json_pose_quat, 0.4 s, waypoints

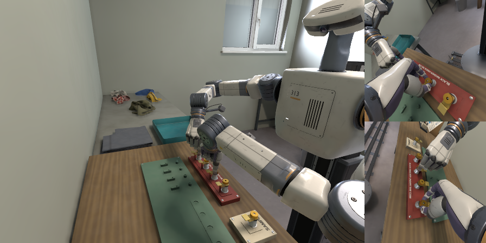R 429 -203 60, 0 0 -100, 49 87 0, 5, tips 11 32 124, 17 59 125, 6 45 63, -10 41 57, -22 41 51. L 431 -63 61, 0 0 -100, 49 87 0, 5, tips 16 -33 123, 15 -61 125, 6 -44 63, -10 -41 56, -22 -41 51. Base. Camera 740 439 457, -32 -88 -35, -94 34 0
{"right": {"position": [0.429, -0.203, 0.060], "rotation": [0.000, 0.252, 0.968, 0.001], "gripper": 0.005, "thumb": [0.011, 0.032, 0.124], "index": [0.017, 0.059, 0.125], "middle": [0.006, 0.045, 0.063], "ring": [-0.010, 0.041, 0.057], "little": [-0.022, 0.041, 0.051]}, "left": {"position": [0.431, -0.063, 0.061], "rotation": [0.002, 0.253, 0.967, -0.001], "gripper": 0.005, "thumb": [0.016, -0.033, 0.123], "index": [0.015, -0.061, 0.125], "middle": [0.006, -0.044, 0.063], "ring": [-0.010, -0.041, 0.056], "little": [-0.022, -0.041, 0.051]}, "base": [0.000, 0.000, 0.000]}

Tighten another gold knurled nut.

{"right": {"rotation": [0.000, 0.224, 0.975, 0.000], "thumb": [0.011, 0.030, 0.124], "index": [0.016, 0.061, 0.125]}, "left": {"position": [0.430, -0.063, 0.061], "rotation": [0.001, 0.222, 0.975, 0.002], "thumb": [0.016, -0.031, 0.124], "index": [0.015, -0.062, 0.125], "middle": [0.006, -0.045, 0.063], "ring": [-0.011, -0.041, 0.056], "little": [-0.022, -0.042, 0.051]}}
